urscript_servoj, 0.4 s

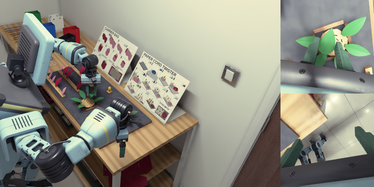R joints 30 116 19 103 118 -96 40, 420 -471 207, 0 0 -100, -35 -94 0, 110. L joints 148 17 -105 87 -60 78 128, 525 23 113, -7 -14 -99, -89 45 -1, 33. Torso joints 282. Base. Camera 14 -1089 1062, 50 62 -61, 82 -57 9
servoj([0.5259, 2.0180, 0.3298, 1.7922, 2.0591, -1.6842, 0.6966]) # right
rq_move(0) # right
servoj([2.5853, 0.2938, -1.8309, 1.5133, -1.0511, 1.3642, 2.2276]) # left
rq_move(179) # left
set_torso([0.282])
set_base([0.000, 0.000, 0.0000])

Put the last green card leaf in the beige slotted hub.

servoj([0.5278, 2.0189, 0.3309, 1.7917, 2.0605, -1.6859, 0.6968]) # right
servoj([2.6388, 0.2106, -1.9491, 1.5943, -1.0684, 1.1536, 2.8510]) # left
